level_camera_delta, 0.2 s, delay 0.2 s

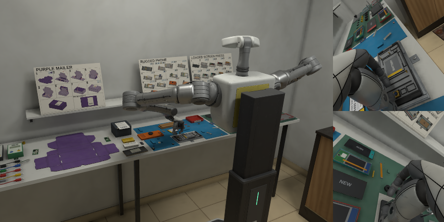R 632 741 2044, 0 100 0, -22 0 98, 10, tips 17 32 122, 18 69 124, 7 47 80, -10 44 71. L 96 855 1812, -1 100 0, -83 0 -56, 4, tips 17 -36 123, 18 -66 124, 7 -47 75, -11 -44 67. Base. Camera 896, 1 35 93, 100 -2 0

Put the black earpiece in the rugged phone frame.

R500500500500500500499t500500500i500500500m500500500r499499500 L494476510500500500500t499500500i500501500m500500504r500501503 B500500500
